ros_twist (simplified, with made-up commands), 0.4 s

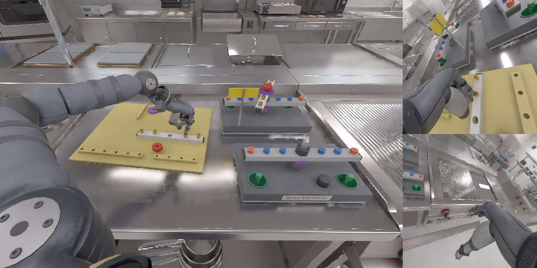R 458 -328 350, 0 0 -100, 100 0 0, 96, tips 15 -12 123, 21 106 124, 4 106 125, -13 107 122, -28 104 102. L 496 475 52, 0 0 -100, -89 46 0, 0, tips 21 -44 81, 17 -50 125, 6 -44 74, -10 -40 66, -22 -39 60. Base. Head 41 39. Camera 115 58 498, 58 51 -64, 66 -75 0

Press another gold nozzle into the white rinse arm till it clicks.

right_twist: {linear: {x: 0.000, y: 0.000, z: 0.000}, angular: {x: 0.00, y: 0.00, z: 0.00}}
right_gripper: {position: 0.096}
right_thumb: {thumb_x: 0.000, thumb_y: 0.000, thumb_z: 0.000}
right_index: {index_x: 0.000, index_y: 0.000, index_z: 0.000}
right_middle: {middle_x: 0.000, middle_y: 0.000, middle_z: 0.000}
right_ring: {ring_x: 0.000, ring_y: 0.000, ring_z: 0.000}
right_little: {little_x: 0.000, little_y: 0.000, little_z: 0.000}
left_twist: {linear: {x: 0.053, y: -0.081, z: 0.025}, angular: {x: 0.00, y: 0.00, z: 0.00}}
left_gripper: {position: 0.000}
left_thumb: {thumb_x: 0.000, thumb_y: 0.000, thumb_z: 0.000}
left_index: {index_x: 0.002, index_y: 0.008, index_z: -0.001}
left_middle: {middle_x: 0.000, middle_y: 0.000, middle_z: 0.000}
left_ring: {ring_x: 0.000, ring_y: 0.000, ring_z: 0.000}
left_little: {little_x: 0.000, little_y: 0.000, little_z: 0.000}
cmd_vel: {linear: {x: 0.000, y: 0.000}, angular: {z: 0.000}}
head: {pan: 0.00, tilt: 0.00}
